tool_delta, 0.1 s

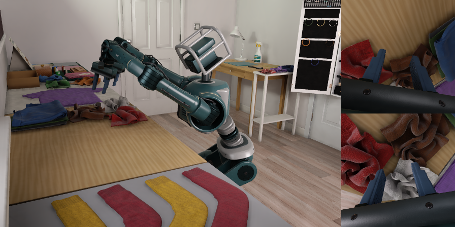R -319 339 1619, -31 95 4, -91 -31 27, 46. L -337 339 1446, -30 95 1, -91 -29 29, 43. Base. Camera 1337, 0 30 95, 100 -1 0

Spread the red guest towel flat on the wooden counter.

R496478500509497513497 L492492503508496512500 B500500500
